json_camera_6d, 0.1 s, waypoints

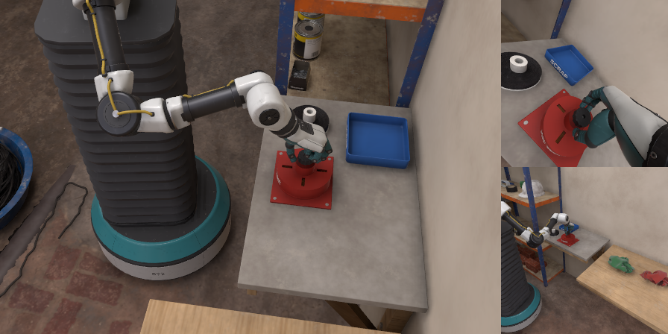R 133 -24 1239, -1 64 77, 99 -10 9, 41, tips 17 19 124, 24 76 126, 7 74 125, -10 41 57, -22 42 51. Base. Camera 1884, 1 -64 -77
{"arm": {"position": [0.133, -0.024, 1.239], "rotation": [-0.130, -0.766, 0.630, 0.991, -0.097, 0.087], "gripper": 0.041, "thumb": [0.017, 0.019, 0.124], "index": [0.024, 0.076, 0.126], "middle": [0.007, 0.074, 0.125], "ring": [-0.010, 0.041, 0.057], "little": [-0.022, 0.042, 0.051]}, "base": [0.000, 0.000, 0.000]}

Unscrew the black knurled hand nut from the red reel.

{"arm": {"position": [0.132, -0.024, 1.240], "rotation": [-0.131, -0.766, 0.629, 0.991, -0.097, 0.088], "gripper": 0.053, "thumb": [0.015, 0.013, 0.124], "index": [0.023, 0.081, 0.126], "middle": [0.007, 0.081, 0.125], "ring": [-0.010, 0.041, 0.062], "little": [-0.022, 0.040, 0.056]}, "base": [0.000, 0.000, 0.001]}
